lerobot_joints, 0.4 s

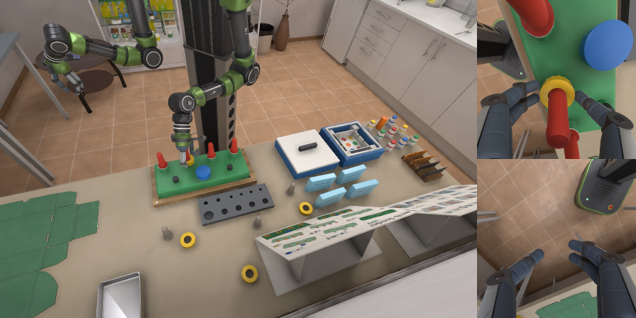R joints 20 -6 128 -29 -92 -140, 396 -390 212, 0 0 -100, -37 93 0, 37, tips 0 -28 146, 12 27 147, -12 26 147. L joints -11 -23 122 -26 -69 -137, 370 207 96, -1 -1 -100, 88 48 -1, 52, tips 0 35 145, 12 -34 147, -12 -34 147. Torso joints 773. Base. Camera 777 655 814, -56 -29 -78, -50 86 4
{"right_j1.pos": 19.8, "right_j2.pos": -6.4, "right_j3.pos": 128.1, "right_j4.pos": -28.7, "right_j5.pos": -92.3, "right_j6.pos": -140.5, "right_grip.pos": 30, "right_thumb_x.pos": 0.0, "right_thumb_y.pos": -28.0, "right_thumb_z.pos": 145.6, "right_index_x.pos": 11.5, "right_index_y.pos": 26.6, "right_index_z.pos": 146.7, "right_middle_x.pos": -11.5, "right_middle_y.pos": 26.3, "right_middle_z.pos": 147.0, "left_j1.pos": -11.4, "left_j2.pos": -22.9, "left_j3.pos": 121.8, "left_j4.pos": -25.8, "left_j5.pos": -68.6, "left_j6.pos": -137.1, "left_grip.pos": 41, "left_thumb_x.pos": 0.0, "left_thumb_y.pos": 35.5, "left_thumb_z.pos": 145.2, "left_index_x.pos": 11.5, "left_index_y.pos": -34.0, "left_index_z.pos": 146.5, "left_middle_x.pos": -11.5, "left_middle_y.pos": -33.7, "left_middle_z.pos": 146.7, "t1.pos": 772.7, "forward.pos": 0.0, "left.pos": 0.0, "turn_left.pos": 0.0}

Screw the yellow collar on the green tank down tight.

{"right_j1.pos": 19.7, "right_j2.pos": -6.3, "right_j3.pos": 128.1, "right_j4.pos": -28.7, "right_j5.pos": -92.3, "right_j6.pos": -140.5, "right_grip.pos": 30, "right_thumb_x.pos": 0.0, "right_thumb_y.pos": -28.9, "right_thumb_z.pos": 145.6, "right_index_x.pos": 11.5, "right_index_y.pos": 27.1, "right_index_z.pos": 146.8, "right_middle_x.pos": -11.5, "right_middle_y.pos": 26.2, "right_middle_z.pos": 147.0, "left_j1.pos": -16.6, "left_j2.pos": -13.1, "left_j3.pos": 114.2, "left_j4.pos": -41.0, "left_j5.pos": -105.5, "left_j6.pos": -89.0, "left_grip.pos": 41, "left_thumb_x.pos": 0.0, "left_thumb_y.pos": 35.2, "left_thumb_z.pos": 145.1, "left_index_x.pos": 11.5, "left_index_y.pos": -34.2, "left_index_z.pos": 146.5, "left_middle_x.pos": -11.5, "left_middle_y.pos": -33.0, "left_middle_z.pos": 146.7, "t1.pos": 772.6, "forward.pos": 0.0, "left.pos": 0.0, "turn_left.pos": 0.0}
